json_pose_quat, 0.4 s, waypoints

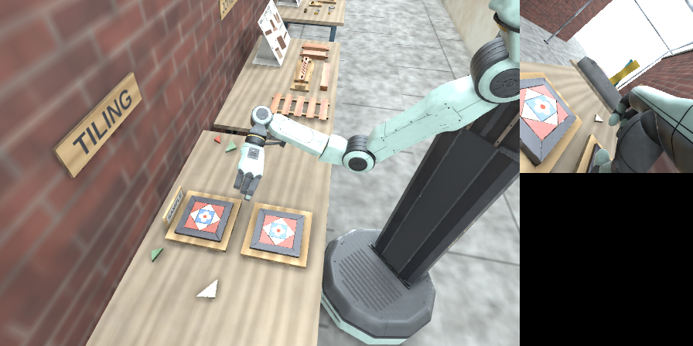R 595 -284 122, 43 18 -88, 47 79 39, 29, tips 22 23 129, 22 90 130, 8 52 90, -13 48 80. Base. Camera 860 267 894, -34 -59 -74, -87 50 0
{"arm": {"position": [0.595, -0.284, 0.122], "rotation": [0.184, 0.286, 0.927, 0.156], "gripper": 0.029, "thumb": [0.022, 0.023, 0.129], "index": [0.022, 0.090, 0.130], "middle": [0.008, 0.052, 0.090], "ring": [-0.013, 0.048, 0.080]}, "base": [0.000, 0.000, 0.000]}

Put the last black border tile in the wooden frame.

{"arm": {"position": [0.599, -0.355, 0.136], "rotation": [0.262, 0.254, 0.907, 0.208], "thumb": [0.022, 0.024, 0.129], "middle": [0.008, 0.052, 0.089], "ring": [-0.013, 0.049, 0.079]}, "base": [-0.001, 0.000, 0.000]}
